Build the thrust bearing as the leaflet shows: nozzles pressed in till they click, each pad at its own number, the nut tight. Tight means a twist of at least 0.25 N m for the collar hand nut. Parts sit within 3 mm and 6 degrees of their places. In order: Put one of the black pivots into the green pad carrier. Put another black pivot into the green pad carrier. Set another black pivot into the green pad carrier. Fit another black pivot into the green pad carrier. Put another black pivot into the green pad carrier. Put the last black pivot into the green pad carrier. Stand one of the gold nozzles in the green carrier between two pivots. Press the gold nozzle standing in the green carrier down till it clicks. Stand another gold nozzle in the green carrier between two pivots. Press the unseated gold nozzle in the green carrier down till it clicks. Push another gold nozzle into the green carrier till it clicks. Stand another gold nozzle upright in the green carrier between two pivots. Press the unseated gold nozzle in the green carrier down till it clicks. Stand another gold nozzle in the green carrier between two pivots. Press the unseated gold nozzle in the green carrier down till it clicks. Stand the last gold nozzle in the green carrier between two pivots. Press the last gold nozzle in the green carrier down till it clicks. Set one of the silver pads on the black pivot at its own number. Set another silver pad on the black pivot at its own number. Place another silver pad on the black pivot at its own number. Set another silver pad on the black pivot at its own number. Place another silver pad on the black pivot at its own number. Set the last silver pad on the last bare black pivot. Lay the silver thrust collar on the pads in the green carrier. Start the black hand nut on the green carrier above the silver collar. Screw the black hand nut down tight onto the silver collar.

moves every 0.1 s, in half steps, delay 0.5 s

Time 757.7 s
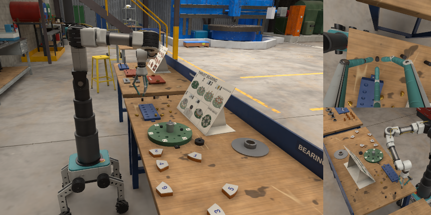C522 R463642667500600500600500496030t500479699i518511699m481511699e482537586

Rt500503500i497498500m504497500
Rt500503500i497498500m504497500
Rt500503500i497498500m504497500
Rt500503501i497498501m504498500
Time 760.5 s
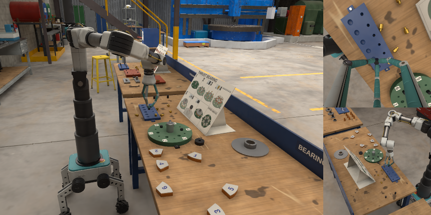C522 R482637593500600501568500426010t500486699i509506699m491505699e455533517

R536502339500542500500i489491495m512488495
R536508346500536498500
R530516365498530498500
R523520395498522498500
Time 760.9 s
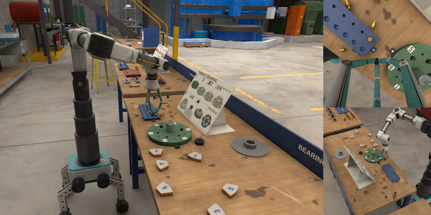C522 R488637567500600501543501410010t500486699i509506699m491505699e437534503

R515516434
hold
hold
hold
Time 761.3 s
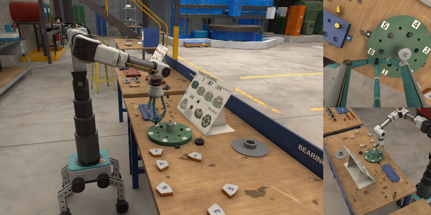C522 R494638542500600501521501402010t500486699i509505699m491505699e424536496

hold
hold
hold
hold
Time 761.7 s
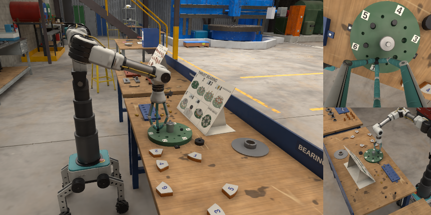C522 R497641531500600501514500401010t500486699i509505699m491505699e421536494

R496496503
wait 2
R498506500499500506500
R502516500500500510500t500510497i492494497m509491496
R502526500t500503499i497498499m503497499
R500530500499500506500t500499500i501500500m499500500
R498522500t500499500i501501500m499501500
Rt500498500i502501500m498501500
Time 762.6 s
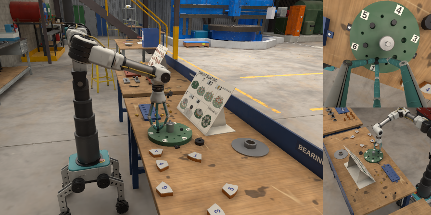C522 R497641531500600500514500401010t500486699i509505699m491505699e421536494

Rt500498500i502501500
Rt500495500i505503500m494503500
Ri507504500m493504499
Rt500498500i508504500
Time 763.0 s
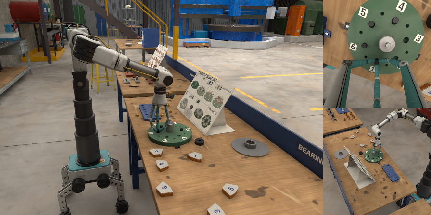C522 R497645530496600500514501401012t500485699i510506699m490505700e425536496

Ri507503501m498502500
Ri505502501
hold
hold
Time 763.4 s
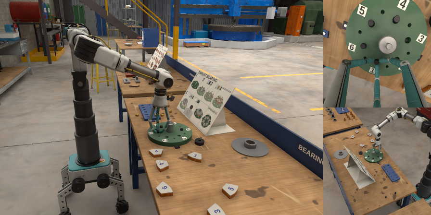C522 R497646531495600500514501401018t500482699i512507699m487507700e426537497

R496468511500498500500t500499500i504502501m499500500
R495440524500496500500i504502502
R494416558500490500500i500500501
R489410594502484500500i497499500
R486428631502478500500
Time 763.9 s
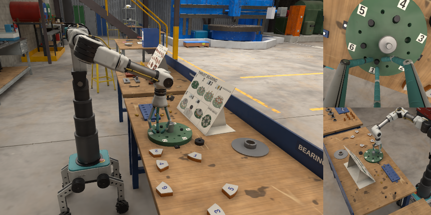C522 R497646531495600500514501401029t500480699i519510699m482511700e426537497

R484454652500474500500
R483476667500470500500
R482488671502468500500
R480494673502466500500
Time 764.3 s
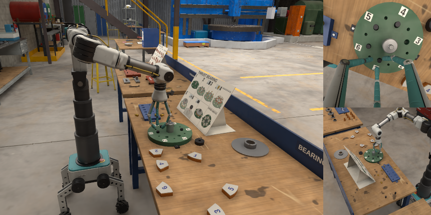C522 R497638535496600500517501401032t500479699i522512700m481511700e425536496

R480496673502464498500
R480496673502462498500
R480496673504462497500
R480496673504460499500e606462611
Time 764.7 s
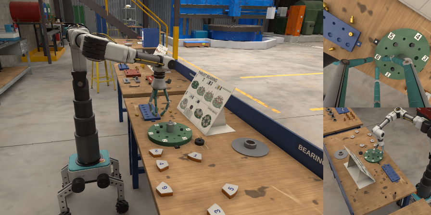C522 R495631558496600500530501405030t500479699i519511700m481511700e432535500

R480496673504460499500e603456624
R482494673502460498500
R482496671502460498500
R482496671502462498500
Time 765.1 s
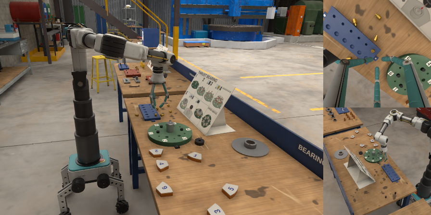C522 R493631585497600499548501412030t500479699i519511700m481511700e448535511

R480498672502462498500
R480496673502462498500
R480498673502464498500e546506654
R480498673502466498500e535506652
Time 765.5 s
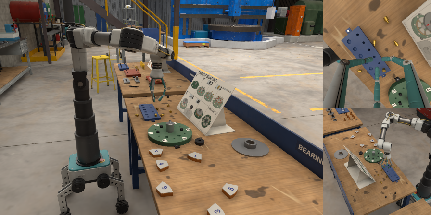C522 R491630612498600500566501425030t500479699i519511700m481511700e465530530

R480502673504468497500e524512658
R479518668502472500500e514528650
R481534657502476500500e504536648
R484550630502480498500
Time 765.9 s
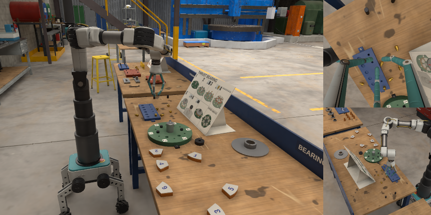C522 R488630639498600499580501440030t500479699i519511700m481511700e477530553

R489554596502484498500
R491542557
R495524527
hold
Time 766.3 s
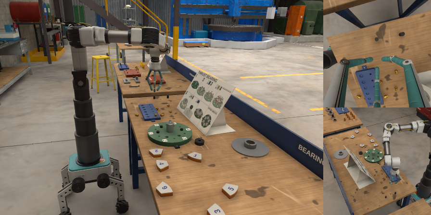C522 R486632665499600500589501455030t500479699i519511700m481511700e482531578

hold
hold
R496498501
hold
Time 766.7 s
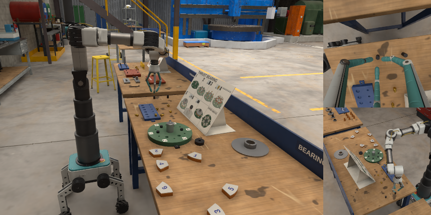C522 R485640680499600499593501462030t500479699i519511700m481511700e481538596

hold
R496498499
hold
hold
R498498500
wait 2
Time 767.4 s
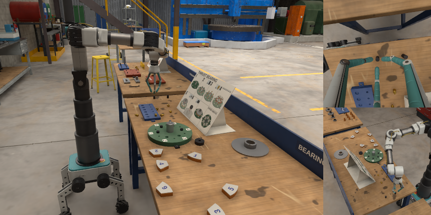C522 R485640681500600500593501462030t500479699i519511700m481511700e481538597

R498516500
R500534500
R500548500
R500550502t500503500i497498500m503498500
R498536502t500505500i495497500m505497500
Ri495497500
Rt500505500i495497500m505497500
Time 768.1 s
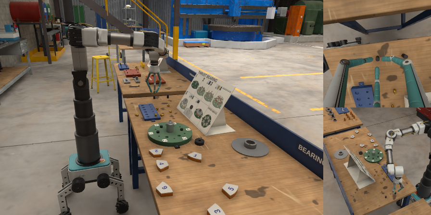C522 R485641681500600500593501462030t500479699i519511700m481511700e481539597

Rt500505500i495497500m505497500
R498498500t500505500i495497500m505497500
Rt500505500i495497500m505497500
Rt500503499i494497498m506497498
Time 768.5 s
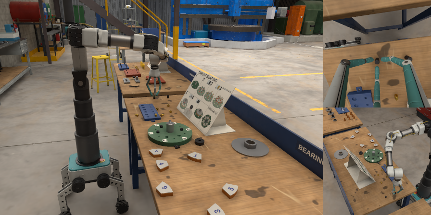C522 R485648681499600500593501462025t500482699i517510700m484509700e480543598

Rt500509496i486492494m513493494
Rt500515494i479488490m521488490
Rt500516494i478488490m521488490
R498492500
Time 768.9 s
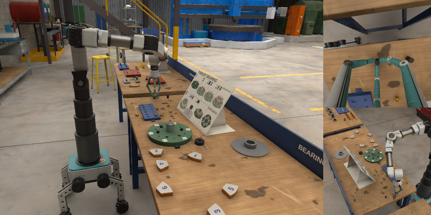C522 R485649681500600500593501462013t500487700i512507700m489506700e480544598

R499466494500502498500
R503434485500506498500m521489490
R509398463500512500500
R513380436498518500500
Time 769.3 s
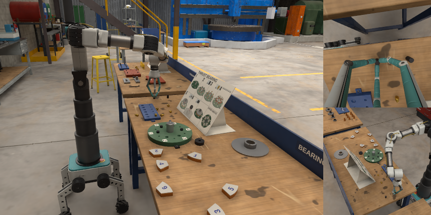C522 R485649681500600500593501462010t500489699i511506700m490505700e480544598

R524394399498524500500
R530422369498528500500e499446367
R536454348500530500500
R540476335500532500500
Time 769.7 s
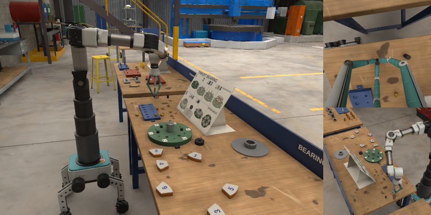C522 R485644679500600500592500461010t500489699i511506700m490505699e481541597

R541490330498536500500
R541494330498538500500
R539496331498540500500e454496354
R539498331498540500500e444498358
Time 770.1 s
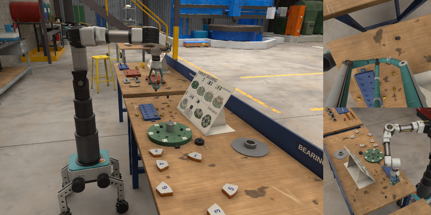C522 R489629664500600500586500450010t500489699i511506700m490505699e482531582

R539498331498542500500e438500366
R539498333500542500500e431506371
R541496332500544500500e426508380
R541498330498544500500t500514495i478489490e424510389
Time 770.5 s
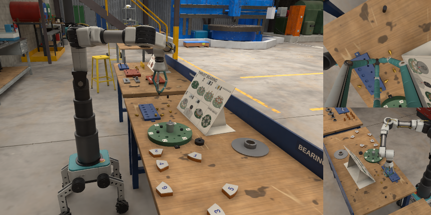C522 R496627637500600500575500434010t500489699i511506700m490505699e478529557

R541496330498542500500e422510400
R541498330498542500500e424510409
R541496330498540500500e427508421
R541496330498540500500e431508431
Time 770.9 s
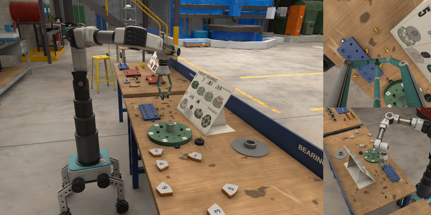C522 R503627611500600500559500419010t500489699i511506700m490505699e469528535

R541496330498538500500e435510442
R541498330498538498500e441510451
R541500330498536498500
R539506333500534498500
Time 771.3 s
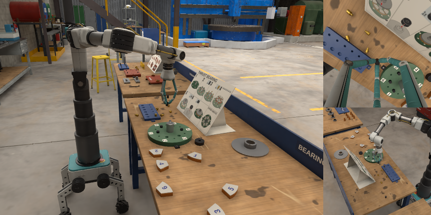C522 R510627584500600500538500408010t500489699i510506700m490505699e457530519

R536528339500530498500
R535552352500526498500
R527568382498520498500
R520570416498516498500
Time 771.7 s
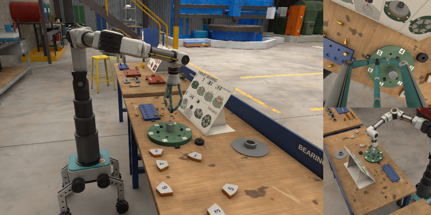C522 R516627557499600500518500402010t500489699i510506700m490505699e446531509

R511550453
hold
R498508492i477489490
hold
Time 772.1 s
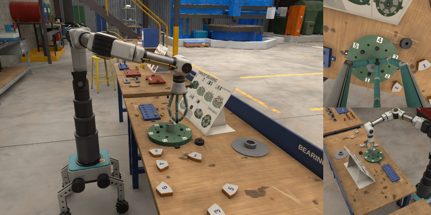C522 R522632532500600500502500400010t500489699i510506700m490505699e441533505

hold
hold
hold
hold
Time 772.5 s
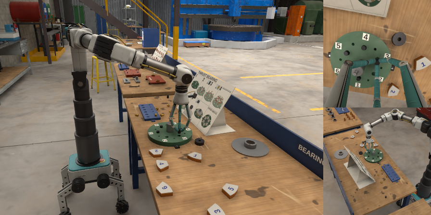C522 R525640524500600500497500400010t500489699i510506700m490505699e442536506

R498494502
R499494504
hold
hold
R496496503
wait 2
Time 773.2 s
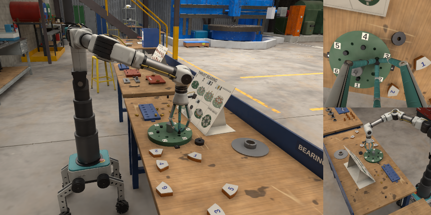C522 R525640524500600499497499400010t500489699i510506700m490505699e442536506

R494508501498500498500
R495520503495500497500t500510496i482492492m516492493
R495532503t500504499i494497498m506497498
R496534503t500499500i501500500m499500500
R496524503t500498500i501500500m499500500
Rt500498500i501501500m499501500
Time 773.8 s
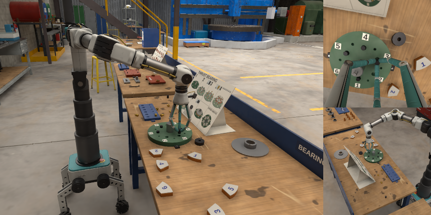C522 R525640524500600499497499400010t500489699i510506700m490505699e442536506

R496502503t500498500i502501500m499501500
Rt500495500i506503499m495503499
Rt500494500i507504499m493504499
Rm495503500
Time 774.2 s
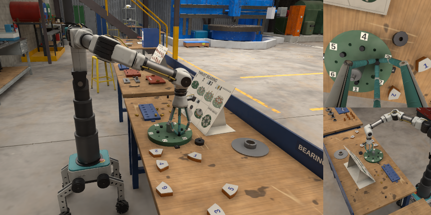C522 R525645524501600497496497400013t500488699i512507700m488506700e443537506

Ri501501500
Rt500498501
R496492503t500499501m501500500
R496468511500498498500
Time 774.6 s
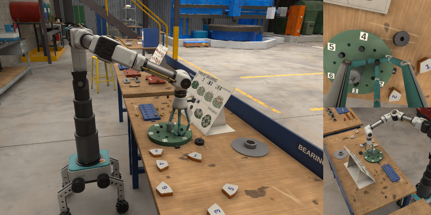C522 R524646524501600497497497400021t500483699i515509700m485508699e443538507

R495438524500494498500t500499500m500501500e494480493
R492414559500488500500i501500500m499500500
R486408593500484500500t500499500
R484430630500478502500
R482456653498474502500
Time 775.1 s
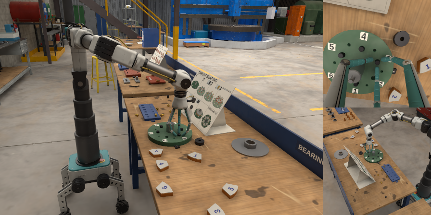C522 R524646524501600497497497400028t500480700i518510699m482510699e443538507

R481480667498470502500
R480490673500466502500e561488551
R479496674500464502500
R479496674500462502500
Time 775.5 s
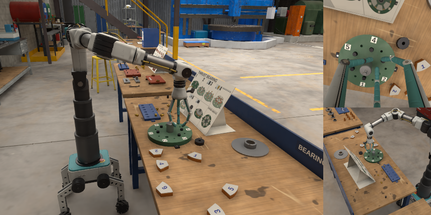C522 R524635533502600498503498400030t500479700i519510699m481510699e442534506

R481496675500460502500
R481498675502458502500
R479498676502458502500
R479498674502458502500e570498600
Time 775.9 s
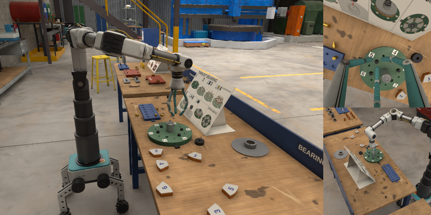C522 R521631559502600497519497402030t500479700i519510699m481510699e449532511

R479498674502458500500
R481498675502456500500
R479498676500456500500
R479498676500456500500
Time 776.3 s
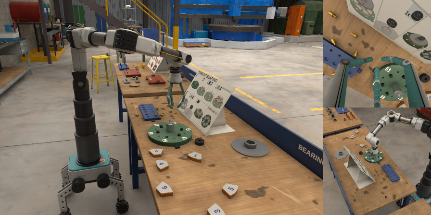C522 R519631586501600498540497408030t500479700i519510699m481510699e460531523

R479498676500458500500e546508634
R479498676502460502500e538512637
R479498674502462502500e531514643
R480498673502462500500e522514645
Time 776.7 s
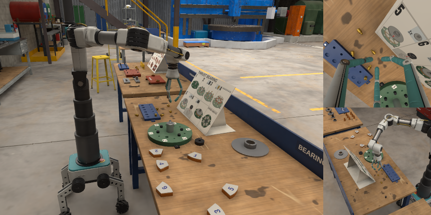C522 R517631613501600498560498420030t500479700i519510699m481510699e471530539

R480498673502464500500
R480500673502466500500
R480512670502470500500
R479526657502474500500
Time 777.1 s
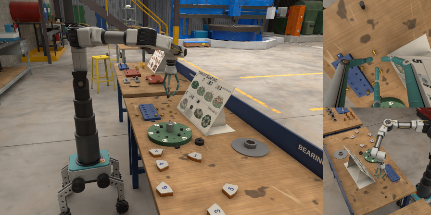C522 R514631640500600498576499435030t500479700i519510699m481510699e479531561

R484548620502480498500
R489560578502484498500
R494550540
hold
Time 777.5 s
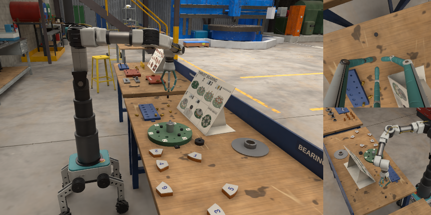C522 R512631667500600499587499451030t500479700i519510699m481510699e482534584

hold
R496502501
hold
hold
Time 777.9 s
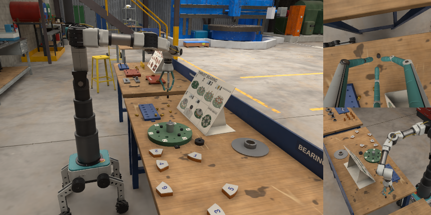C522 R510639686500600499592499462030t500479700i519510699m481510699e480540605

hold
hold
R498498500
R498500500
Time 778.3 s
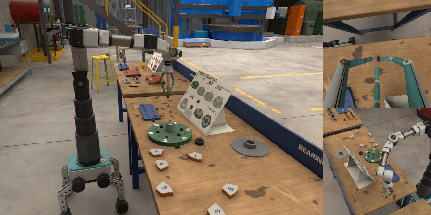C522 R510641687501600500593499463030t500479700i519510699m481510699e479543607

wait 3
R502512502
R509526502
R509538502
R504540501500502500500t500503500i498499500m502499500
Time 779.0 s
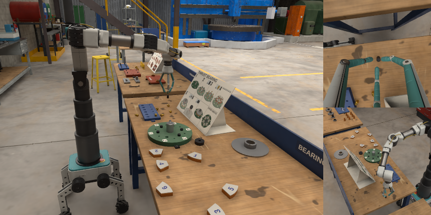C522 R510642687501600500593499463030t500479700i519510699m481510699e479543607

R500530500t500505500i496498500m504498500
Rt500505500i496498500m504498500
Rt500505500i496498500m504498500
Rt500505500i496498500m504498500
Rt500505500i496498500m504498500
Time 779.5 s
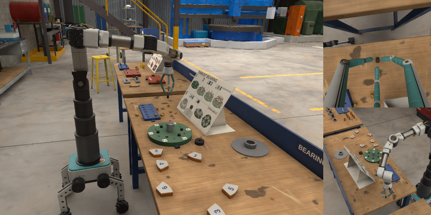C522 R511645687501600500593499463030t500479700i519510699m481510699e478545608

Rt500505500i496498500m504498500
Rt500501500i496498500m500499500
Rt500502499i498499499m502499499
Rt500508497i491495496m510494496
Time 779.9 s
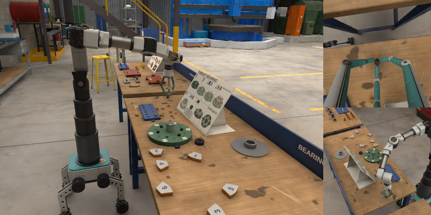C522 R511649687500600500593500462020t500484700i515508699m485508699e478547609

Rt500514495i485491493m518490493
R498492500t500513495i486492494m516491494
R497466495m515491494
R497432486500504500500t500511496
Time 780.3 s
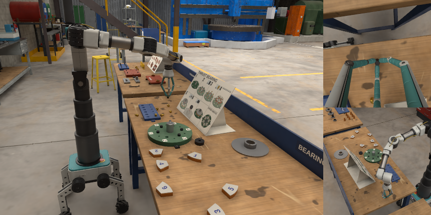C522 R511649687500600500593500462013t500488700i511506700m487507700e478547609

R496392472500508500500i486492494
R497368454500512500500
R496370421500514500500e519416404
R495392385500518502500e515424372
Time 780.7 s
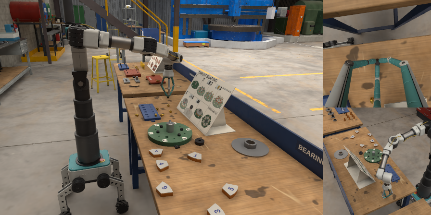C522 R511649687500600500593500462010t500490699i511506699m489507699e478548609

R495428354500520502500i484492494m515490493
R495460336498522502500t500513495i482490492m518488492
R494482330498522502500t500514494i480489491m520487491
R495492327498524502500
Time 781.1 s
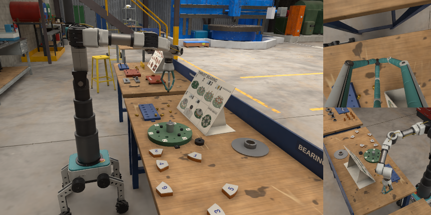C522 R511633682501600500591499458010t500490699i511506699m489507699e480539602

R493496328498526500500t500514495m520488491
R493498326498526500500
R493498326498528500500e447494350
R495496325500528500500e437498352
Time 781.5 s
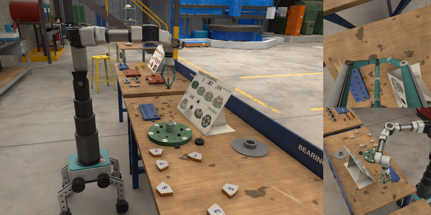C522 R511622660501600501586500449010t500490699i510506699m489507699e482529581

R495496325500528500500e428500358
R495498325500528500500e421504365
R495498327498528502500
R493498328498528502500
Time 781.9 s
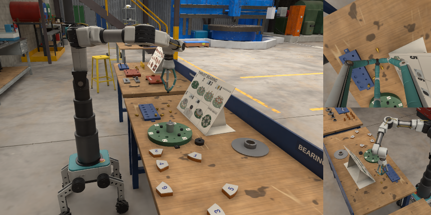C522 R510622632501600500578500438010t500490698i510506699m489507699e478527556

R493498328498528502500
R493498326498528500500
R495496325498528500500
R495496325498526500500
